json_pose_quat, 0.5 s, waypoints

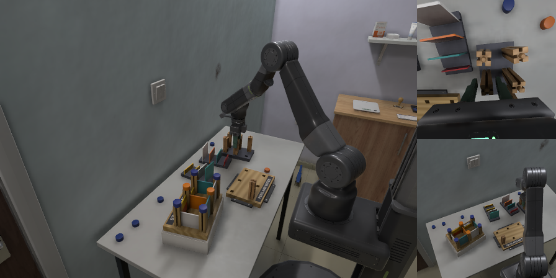R 536 -284 82, 0 0 -100, 8 -100 0, 41. Base. Camera 121 838 747, 41 -78 -47, -89 -46 1
{"arm": {"position": [0.536, -0.284, 0.082], "rotation": [0.000, 0.999, 0.038, -0.001], "gripper": 0.041}, "base": [0.000, 0.000, 0.000]}

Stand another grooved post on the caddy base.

{"arm": {"position": [0.537, -0.284, 0.042], "rotation": [0.001, 0.999, 0.037, 0.000]}}
